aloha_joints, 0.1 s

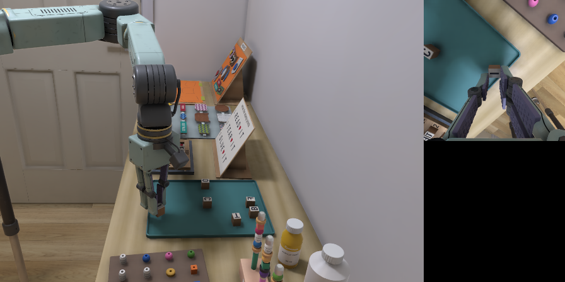R joints -57 94 97 114 89 82 -29, 676 4 49, 0 0 -100, -47 -88 0, 18. Torso joints 614. Base. Camera 942 -554 493, -24 86 -44, 95 30 6
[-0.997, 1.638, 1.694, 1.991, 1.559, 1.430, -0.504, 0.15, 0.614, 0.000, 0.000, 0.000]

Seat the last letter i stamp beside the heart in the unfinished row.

[-1.024, 1.655, 1.673, 2.001, 1.536, 1.442, -0.459, 0.08, 0.614, 0.000, 0.000, 0.000]
